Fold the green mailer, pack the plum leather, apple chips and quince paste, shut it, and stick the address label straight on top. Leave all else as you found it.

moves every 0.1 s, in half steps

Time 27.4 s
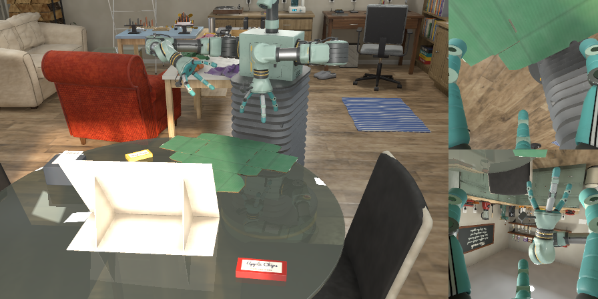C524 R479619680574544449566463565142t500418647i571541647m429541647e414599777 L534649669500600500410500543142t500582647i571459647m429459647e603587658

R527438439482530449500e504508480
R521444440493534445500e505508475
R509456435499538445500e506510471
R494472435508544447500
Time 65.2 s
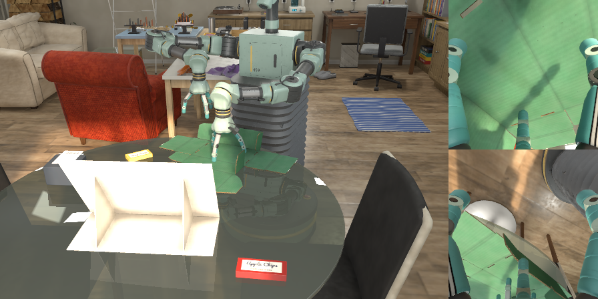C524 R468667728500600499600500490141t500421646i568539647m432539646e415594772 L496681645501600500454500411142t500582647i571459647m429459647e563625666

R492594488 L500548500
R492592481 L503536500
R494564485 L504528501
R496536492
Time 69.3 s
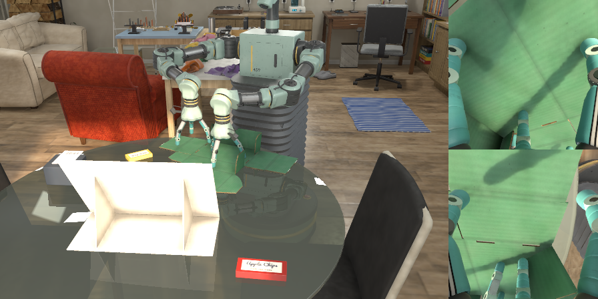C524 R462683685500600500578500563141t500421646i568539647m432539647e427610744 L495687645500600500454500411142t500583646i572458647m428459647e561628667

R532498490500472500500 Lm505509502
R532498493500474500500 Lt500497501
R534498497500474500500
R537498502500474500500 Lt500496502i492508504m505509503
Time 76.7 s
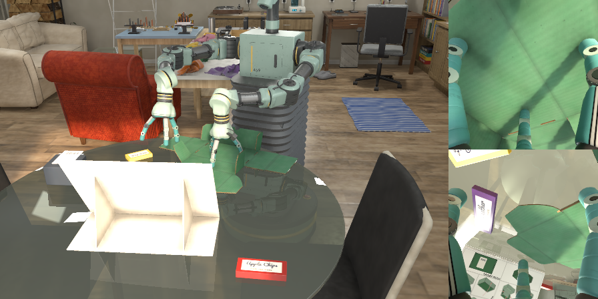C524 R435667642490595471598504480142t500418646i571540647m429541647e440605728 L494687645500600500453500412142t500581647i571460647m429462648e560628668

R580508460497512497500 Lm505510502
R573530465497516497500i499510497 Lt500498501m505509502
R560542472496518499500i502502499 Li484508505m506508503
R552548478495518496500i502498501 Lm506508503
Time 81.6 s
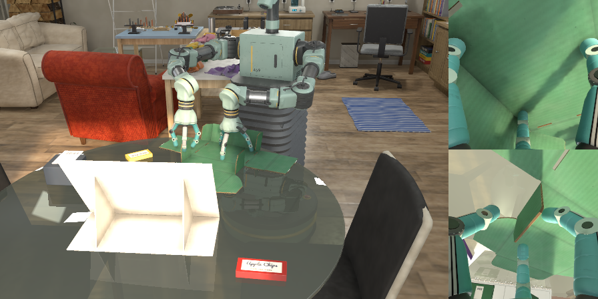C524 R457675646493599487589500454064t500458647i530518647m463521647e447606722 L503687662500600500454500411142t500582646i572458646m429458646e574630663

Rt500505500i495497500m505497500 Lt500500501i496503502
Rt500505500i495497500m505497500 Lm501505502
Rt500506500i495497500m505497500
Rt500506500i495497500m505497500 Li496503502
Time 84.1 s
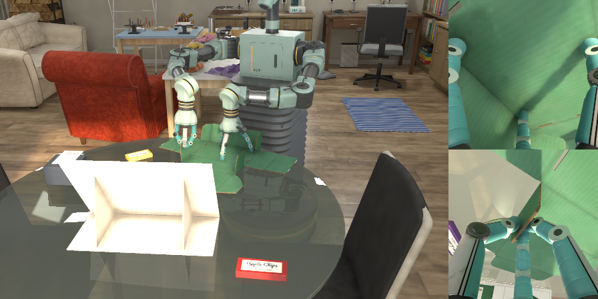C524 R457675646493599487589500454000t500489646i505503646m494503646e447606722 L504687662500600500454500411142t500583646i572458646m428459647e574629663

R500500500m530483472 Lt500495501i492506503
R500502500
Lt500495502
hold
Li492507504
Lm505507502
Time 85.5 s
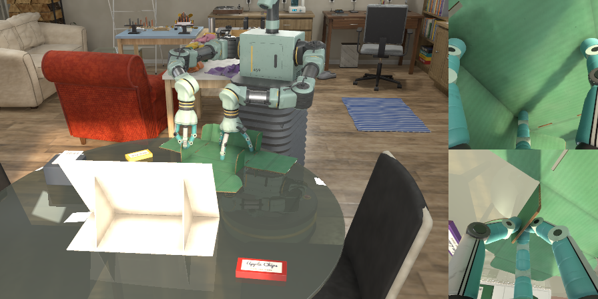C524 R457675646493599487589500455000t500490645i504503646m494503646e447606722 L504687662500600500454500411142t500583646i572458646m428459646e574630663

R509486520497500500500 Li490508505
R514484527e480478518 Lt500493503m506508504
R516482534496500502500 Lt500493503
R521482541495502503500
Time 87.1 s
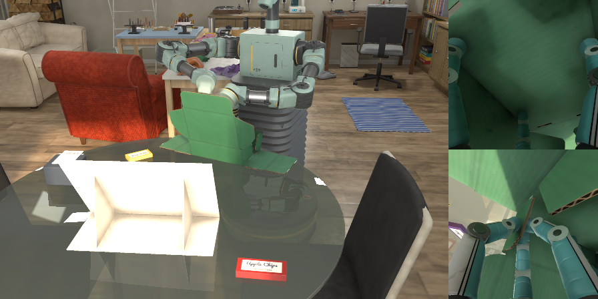C524 R468675668482591463589500454000t500490645i504502646m494503646e432600737 L503687662500600500453500412142t500582647i572459646m429458646e574630663

R507530516499500502500 Lt500493502
R505536512499500502500
R504538508
R500532503 Lm507510503
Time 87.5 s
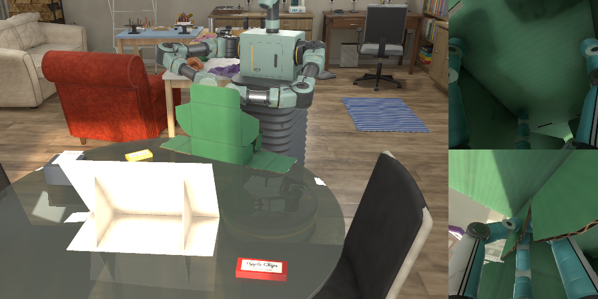C524 R469679670481590462589500454000t500490645i504503646m495503645e432603737 L504687662500600500453500412142t500582646i571459647m428459647e573630663

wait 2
Rm529483473 Li487509505
hold
Lt500492503m508509504
L501522498i486508504
L500514500
L500488503
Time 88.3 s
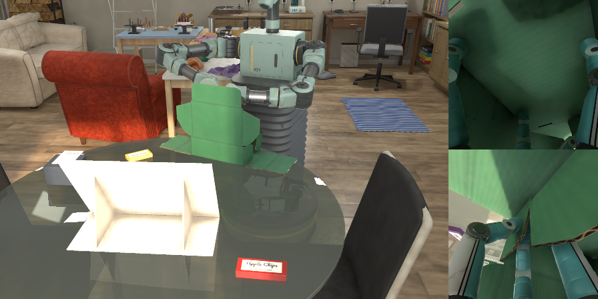C524 R469679670480590461589500454000t500490645i504503646m495503645e432603737 L504687662500600500453500412142t500582646i571460646m428459646e573630663

L502450510
L505408512i489506504
L507376516t500501500i502498500m500498500
L517374524t500506498i510494497m495493498
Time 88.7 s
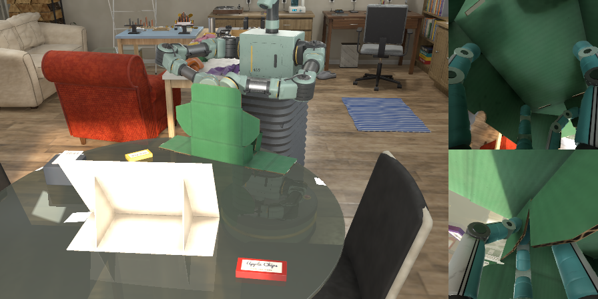C524 R469679669480590461589500455000t500490645i503503646m494503645e432603737 L504674664500600500454500411130t500576649i561465650m435466650e574621661

L528390536i511493496m494492497
L543422551t500504498i508495497
L559462567500502500500t500502499
L560506565
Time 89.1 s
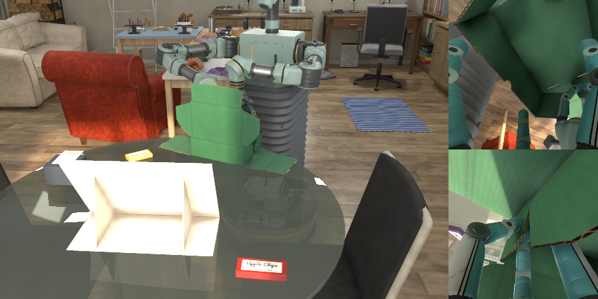C524 R469679669480590461589500455000t500490645i503503646m494503645e432603737 L511662672500600499454499411142t500582647i570460647m430460647e579608658

L546542545
L523562516
L500568490
L486552470
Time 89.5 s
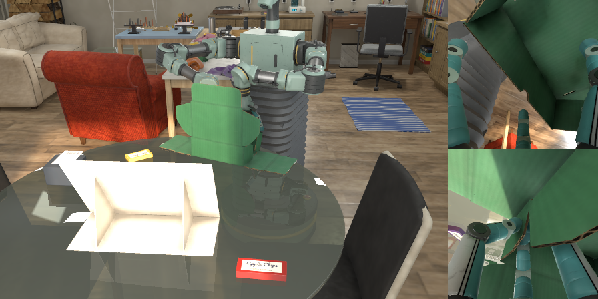C524 R469679669480590461589500455000t500490645i503503646m494503645e432603737 L515671675500600500453500412142t500582647i570460647m430460647e583614658

L479526457
L474500453
L474486450
L478484458
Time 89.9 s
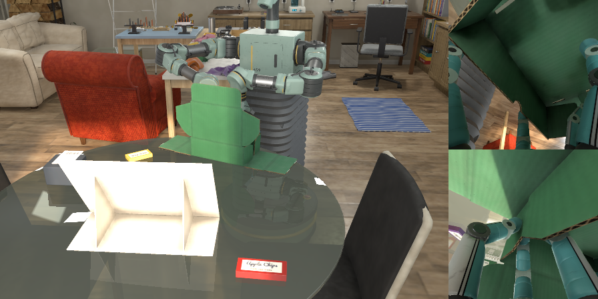C524 R469679669480590461589500455000t500490645i503503646m494503645e432603737 L511672668500600500453500412142t500582647i571459647m429459647e581616658

hold
Li501500500
hold
Li500501500m499500500
hold
L502494501
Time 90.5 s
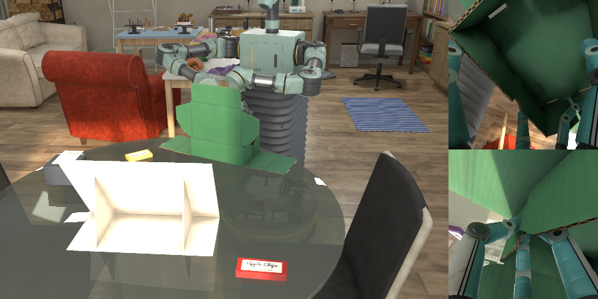C524 R469679669480590461589500455000t500490645i503503646m494503645e432603737 L510671665500600500453500412142t500582647i571458646m429458647e580616659

L513478513i500502500m499501500
L527456524t500495500i496503500m503503500
L543430514502496501500t500488500i490507500m511507500e535452490
L553416489500490503500t500488500i490506500
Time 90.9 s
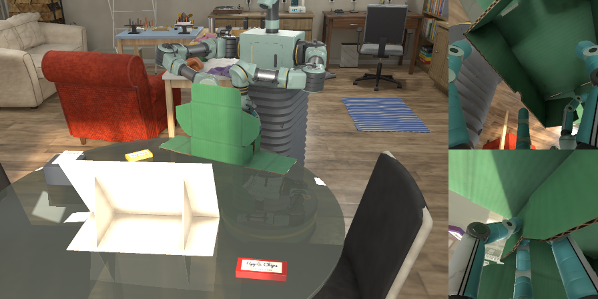C524 R469679669480590461589500455000t500490645i503503646m494503645e432603737 L513666668500600499454499411138t500577647i567462647m433462647e583611658

L557430462501478508500t500490500i490505500m509505500
L559458445498466512500t500493500i490505500m509505500
L558482439499456514500t500495500i490505500m510505500
L558492436499454514500t500495500i490506500m509505500
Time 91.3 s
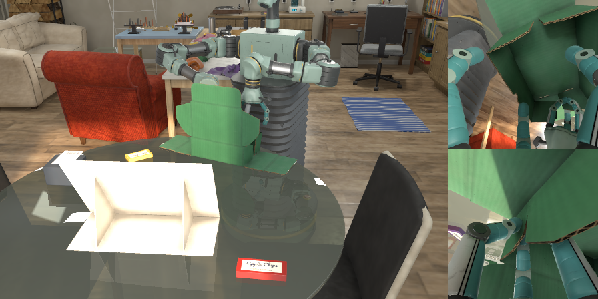C524 R469679669480590461589500455000t500490645i503503646m494503645e432603737 L522657661494600498468497405111t500565647i554469647m445469647e595606656

R499518504 L558494436500454516500t500494500i490506500m509505500
L558496436499454517500t500493500i496502500m509505500
L558496436497454516500t500492500i496502500m503502500
L557496438497452516500t500492500i497502500m504502500
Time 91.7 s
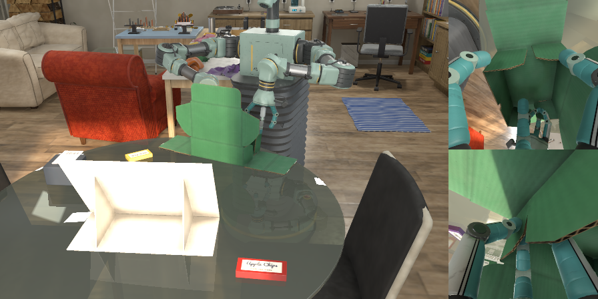C524 R469679669480590461589500455000t500490645i503503646m494503645e432603737 L533656648485599494498494400092t500556647i546473647m454474647e610608656

L557494438497452516500t500502500i499501500m501501500
L557494438497452516500t500496500i489507499m512507499
L555494436497454516500t500500499i499501500m501501500
L555494436497454516500t500495500
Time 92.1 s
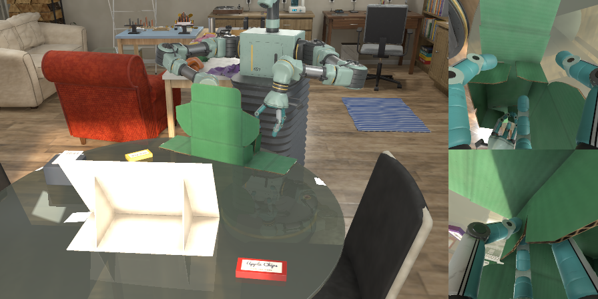C524 R469679669480590461589500455000t500490645i503503646m494503645e432603737 L542656638478597488525494403081t500553647i540477647m460477647e622609658

L555494436497454516500t500499500i501499500m499499500
L557494438497454516500t500497500i502499500m498498500
L557494438497454516500i501499500
L557496438497454516500m498499500
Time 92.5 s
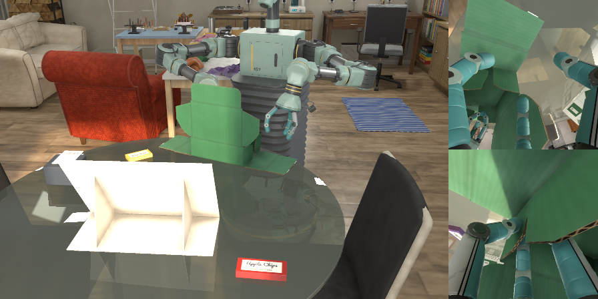C524 R469679669480590461589500455000t500490645i503503646m494503645e432603737 L550655628474595481547496412083t500551647i542476647m458475647e631610661

L555514439499456514500
L554536444499460514500
L545566454500470510500
L537588468
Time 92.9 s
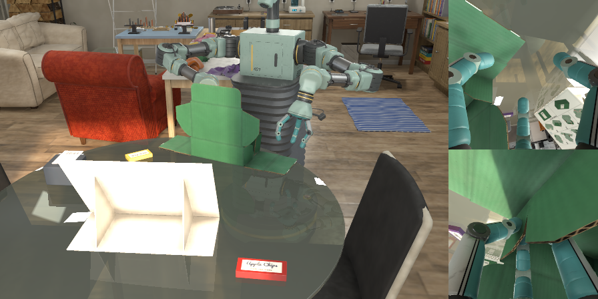C524 R469679669480590461589500455000t500490645i503503646m494503645e432603737 L559659619471592474566500425084t500551646i543475647m457475647e639614664

L527606480
L522606489
L514578493
L507540498
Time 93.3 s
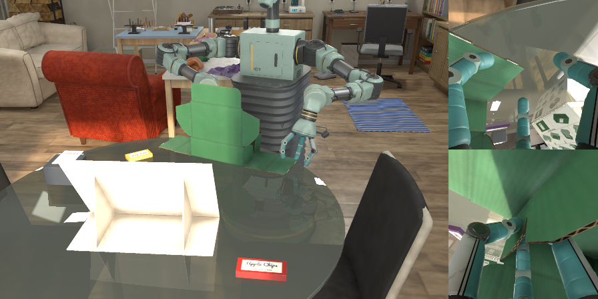C524 R469679669480590461589500455000t500490645i503503646m494503645e432603737 L563676616471592474568501427084t500551646i543475647m457475647e641623666

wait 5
L499496502
hold
hold
R497526503 L496514499
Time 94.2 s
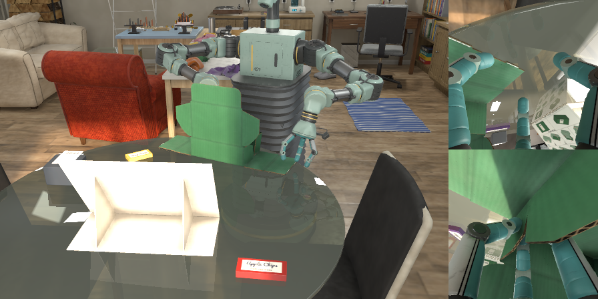C524 R469679669480590461589500455000t500490645i503503646m494503645e432603737 L564678616471592474568500427084t500551646i543475647m457475647e641623667

R494534501504502498500 L491530498
R494536501 L490538500500498500500
L489532501
R496534502504502498500t500523485 L483520504
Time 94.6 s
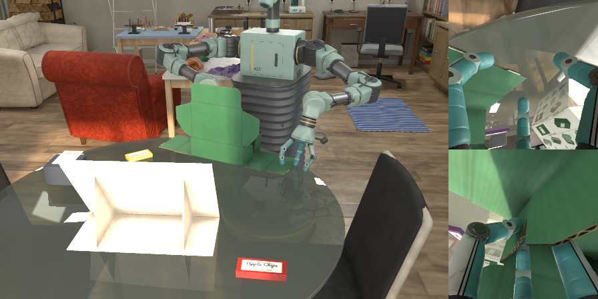C524 R469679669480590461589500454000t500491644i503503646m494503645e432604737 L563683616471592473569501428084t500551646i543475647m457475647e640626667

R497534500i470481471 L478510508
R501532498 L474506512
R503532497 L475504511i502498500
L480500509i503496501
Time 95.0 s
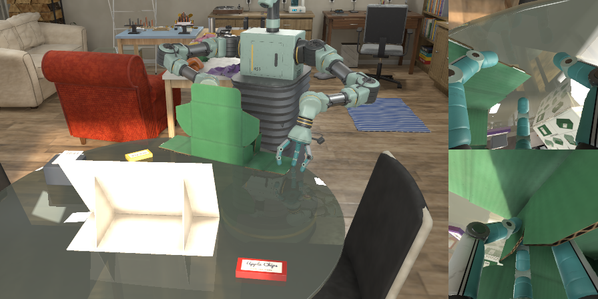C524 R469680669479590461589500454000t500490645i503502645m494503645e432604736 L560683617472592473569500428082t500551646i542482646m457475647e638627666

L485498506
L488496505i504492501
L491494505i502488501
R502530501 L492490504500500503500i502487501
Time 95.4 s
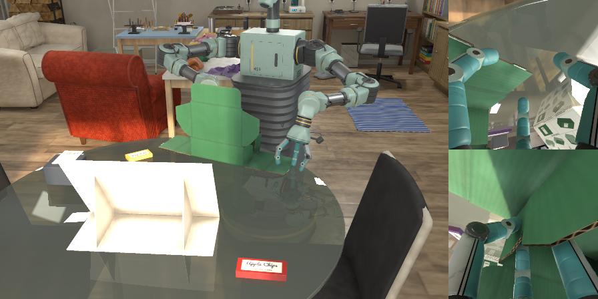C524 R469680668479590462589501454000t500490645i503502645m494502645e433604736 L559683617472592473569500427083t500551646i545483646m457475647e637626666

R502530501 L492486504502500507500i501485501
L492480504504500511500i501484501
L491478505509498515500i500484500
L491474505512498520500i499483500
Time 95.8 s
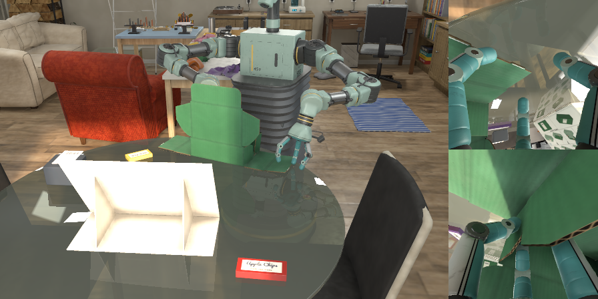C524 R469680668479590462589501454000t500489645i503502645m494502645e433604736 L559680617468591475568504427084t500551646i546482647m457475647e639626666

L489472507514498524500i498482499
L486470507514498524500i498481499
L482470509512498520500i497481499
L480470509509498515500i498479500
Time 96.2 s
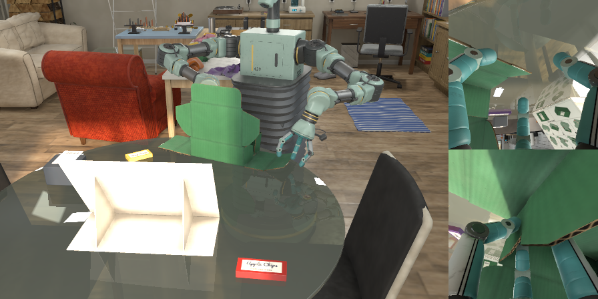C524 R469680668479590462589501454000t500489645i503502645m494502645e433604736 L559676617458589480567515427084t500551646i545481646m457475647e642625667

L478474511505498512500i498479500
R500530503 L480482509i498478500
R499528504 L485494506i499480500
R496522505 L497508500i499479500
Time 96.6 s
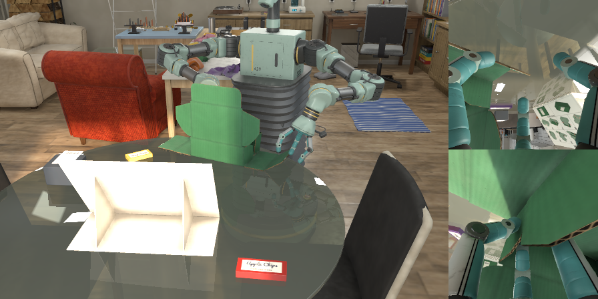C524 R469680668479590461589501454000t500489645i503502645m494502645e433604736 L559672618456588482566518427084t500551646i543477646m457475647e642624667

R493516505 L511522493500496500500i499479500
R493514505 L524532486498496499500i500480500
L531536481497498497500
L527536486498498499500i501485499
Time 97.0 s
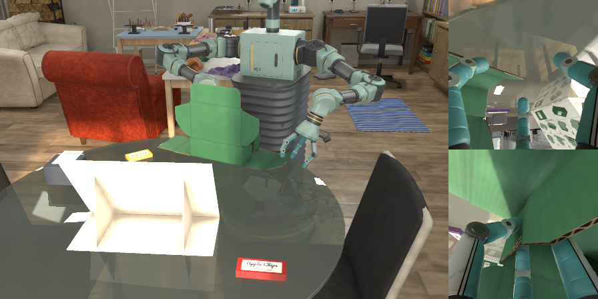C524 R468680668480590462589500454000t500490645i503502645m494503645e432603737 L563677615457588481567517428088t500551646i541464647m457475647e644625668

L519532492i501490499
L510522498i501495499
Li501499500
Li501502500
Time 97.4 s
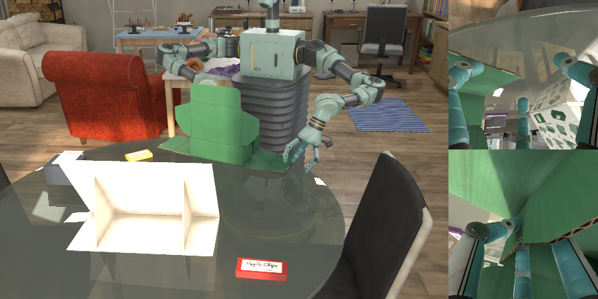C524 R468680668480590462589500454000t500490645i503502645m494503645e432603737 L565681614457588481567517428091t500550646i542458646m457475647e645627669

Li500511501
Li500513501
Li500511500
R496514505 L499500504i501508500
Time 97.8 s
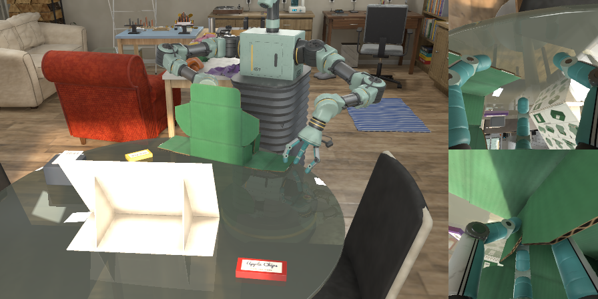C524 R468680668480590462589500454000t500490645i503502645m494503645e432603737 L565681614457588481567517428085t500550646i543471647m457475647e645627670

R493514502503498497500 L495506509500498500500
R490514502 L493510512502498501500
R492514504501498498500 L490512515500496503500
R493516502 L486510514502498504500
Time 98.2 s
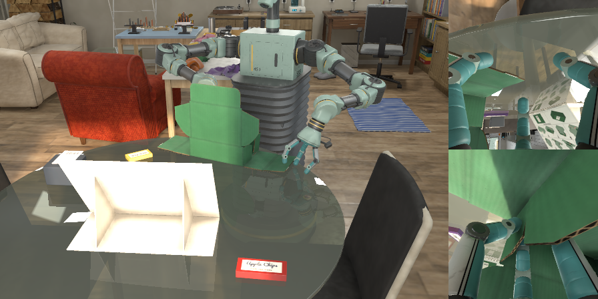C524 R468680668481591462589499455000t500490645i503503645m494503645e431604738 L564683615457588481568518429085t500550646i544474647m457475647e645628670

R496516502 L480508515502498507500
R499514502503500500500 L474498515505500509500
R500514500 L470488517505500509500
L469474516507500511500
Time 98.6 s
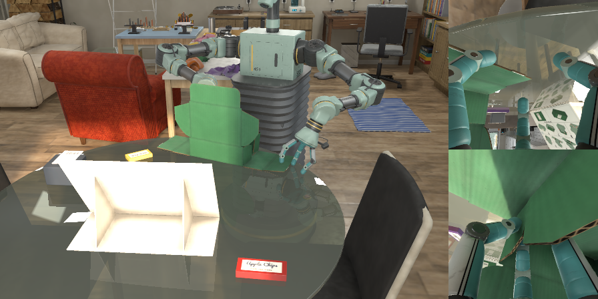C524 R468680668481590462589500455000t500490645i503502645m494503645e432604737 L561683618453586482568523430083t500550646i545481646m457475647e645629670

L469462516507500514500i500496500
L466448516509500518500i500493501
R501514506 L465440518508498519500i500492501
L462440518509498518500i499489501
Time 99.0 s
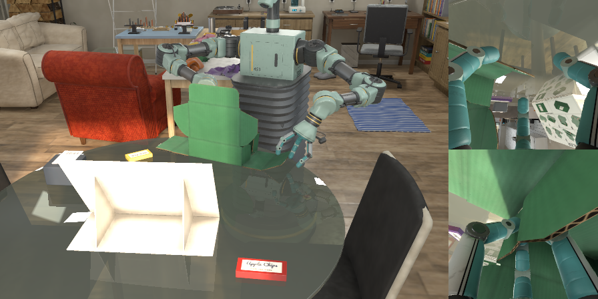C524 R468680668480590462589500455000t500490645i503502645m493502645e432603737 L557675620446583486565531431083t500550646i545486646m457475647e645627670

R498516506 L461448519507498514500i499486501
L461454519505498509500i499485501
L462456518504498508500i500487501
L469462516i500488500
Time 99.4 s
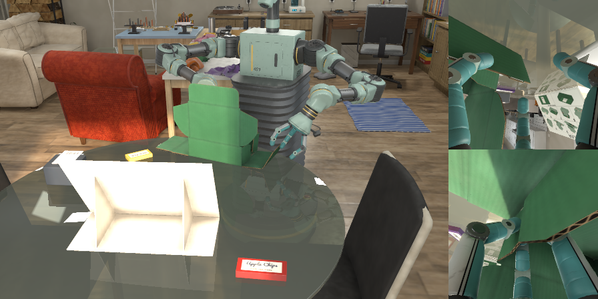C524 R467680668481590462589500455000t500490645i503503645m493502645e431604737 L552669622442581488564536432084t500550646i543475647m457475647e644625669

L480474512i500491500
R499516507 L489486507
Li500495500
Li500496500
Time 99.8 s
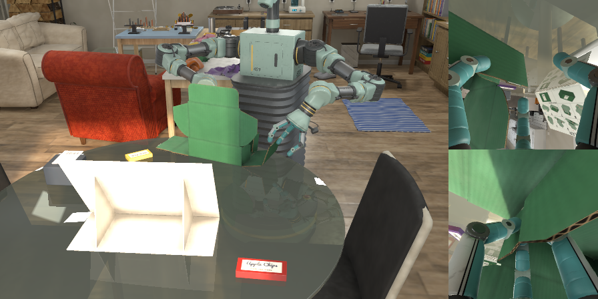C524 R467680668481590462589500455000t500490645i503503645m493502645e431604737 L550665623441580488564537432086t500550646i542469647m457475647e643624668

Li500497500
R498514506 L495494503i500498500
R493508505 L478474511496496505500i500499500
R487500503 L459450521495494509500i501500500
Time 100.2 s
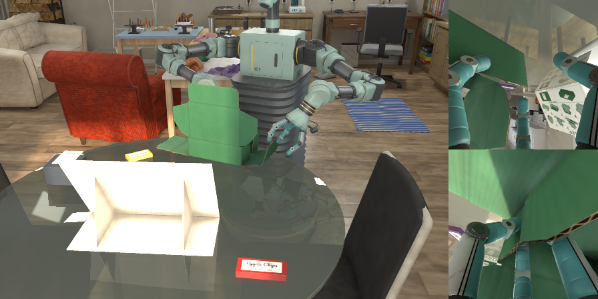C524 R467680668481591462590500455000t500490645i503503645m494503645e431603738 L548664624440579487564537433086t500550646i542469647m457475647e643624668

R487490500504500498500 L445436529492490509500i500501500
R488482495505500497500 L439436536494488508500i500502500
L437446539494486508500i501502500
L438454540494486508500i501503500
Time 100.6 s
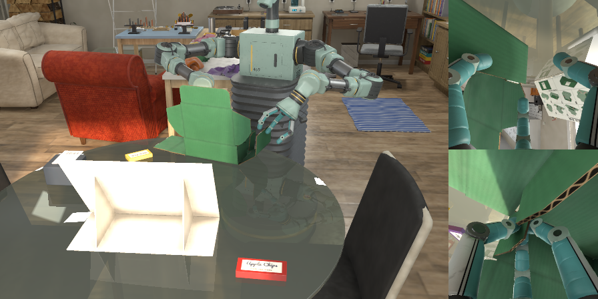C524 R465678667482592465589500455000t500490645i502503645m493502645e431602738 L538654629438576480566538435085t500550646i543473647m457475647e640622666

R503494503 L436464543495484509500i501502500
L433474543495482509500i500502500
L430484544498480509500
L433492543500482510500
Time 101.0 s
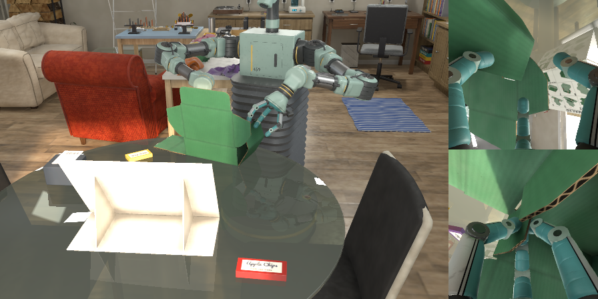C524 R465677667482592465589500455000t500490645i502503645m493502645e431601738 L527650635436572473571540441084t500550646i544476646m457475647e634621663

L452496530501486508500
L475498518i500499500
Li500498500
hold
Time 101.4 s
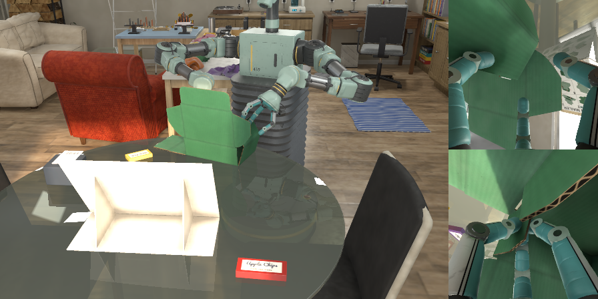C524 R465677667482592465589500455000t500490645i502503645m493502645e431601738 L523650638436570470572542445084t500550646i543476646m457475647e629623662

hold
hold
Li500498500
hold
R500498503 L502500504
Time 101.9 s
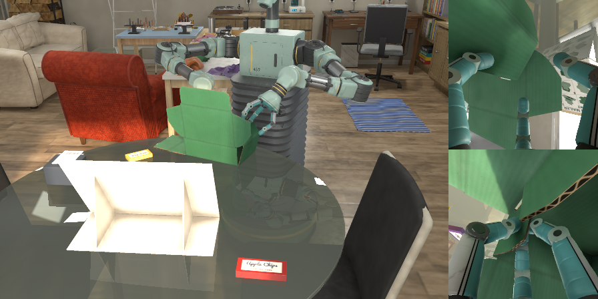C524 R465677667482592465589500455000t500490645i502503645m493502645e431601738 L523650638436570470572542445084t500550646i543475646m457475647e629623662

hold
Li501499501
L500498503
R500498503
Li502500500
L499498502t500501500i503499500
R500502503 L488498505502496501500i504499500
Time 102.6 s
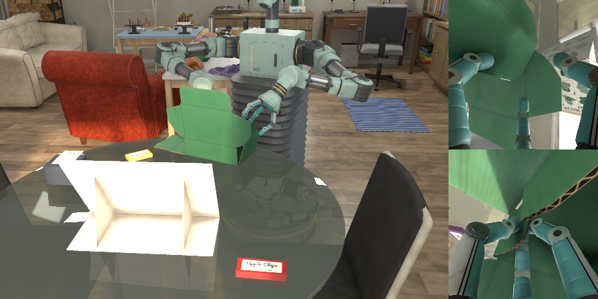C524 R465677667482592465589500455000t500490645i502503645m493502645e431601738 L523650638436570470572542445084t500551646i542475647m457475647e630623662

R500504503 L475500511505494504500
R500506503 L463504519505490507500
L457510524506488508500
L460520527505486507500
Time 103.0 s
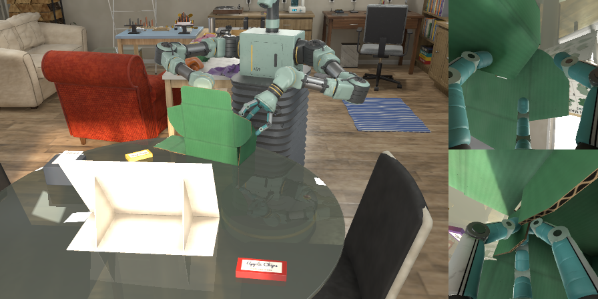C524 R465678668482592465590500455000t500490645i502503645m493502645e431602738 L518651640435569469573546449086t500551646i545474647m457475647e625625661

L464526525505488504500i501499499
L471532520504488501500
L476536517504490501500
L480540515504490501500
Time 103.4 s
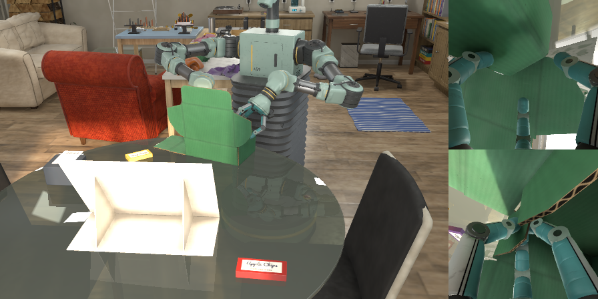C524 R465678667482592464590500455000t500490645i502503645m493502645e431602738 L514655643436569467575548455085t500551646i544475646m457475647e620629660

L484542513504492501500
L487544513501494498500
L488542511498496493500t500497500i500500501m502501500
L491532508495498491500t500496500i495504501m505503500
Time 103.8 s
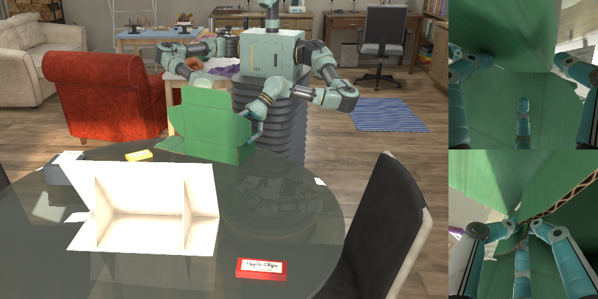C524 R465678667482592464590500455000t500490645i502503645m493502645e431602738 L511663645437570465577549459084t500551646i542474646m457475647e617633661

L493522505492498488500t500490499i489508499m512507498
R499510502 L494518501488498483500t500481497i480516496m523513494
R500518500 L497522497483498476500t500479496i480518494m524514493
R500526500 L497522497482498472500t500500501i506501503m496497502
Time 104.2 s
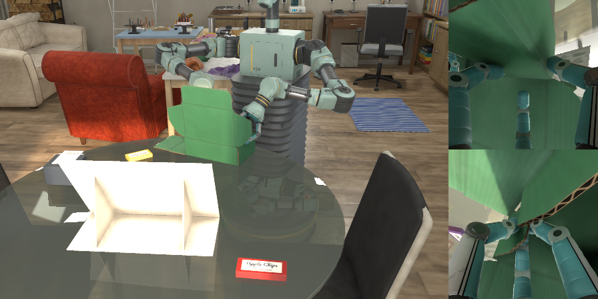C524 R465678668482592464590500455000t500490645i502503645m493502645e431602738 L510666645443573461581541458048t500539645i520480642m476486643e613633661

R499532502 L494522501480500471500t500501502i515497506m489494504
R496530502 L493524499480500471500i523495507
L493532499480500471500t500497501i524496508m497499501
L495536496483500473500i528496508
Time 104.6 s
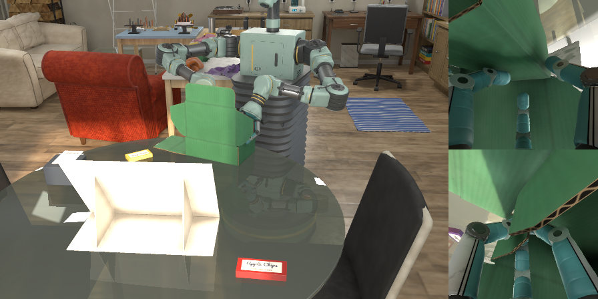C524 R466680668482591463590500456000t500491644i502504645m493502645e431604738 L510666646454575453586524454053t500540647i514481640m466481647e605630659

R494522498 L498542493485500474500t500495499i523502508m504502500
L500546490485500477500t500495499i513506507m504502499
L502552488485502480500t500490497i506511504m511506497
L506552487485502480500t500481494i499517500m521512492
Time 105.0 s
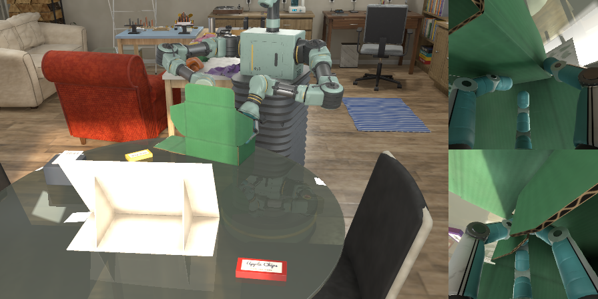C524 R466680668482591463590500456000t500491644i502504645m493502645e431604738 L510668646460576448587513452045t500537647i505479639m471484646e601629659

R494520498 L506554487486504483500t500473489i493522493m528516485
R494512498 L507552485487504484500t500473489i497523494m524514486
R494504498 L505550488489504488500t500472489i500522497m517510490
R494498498 L505550491492504491500i504519501m514505495
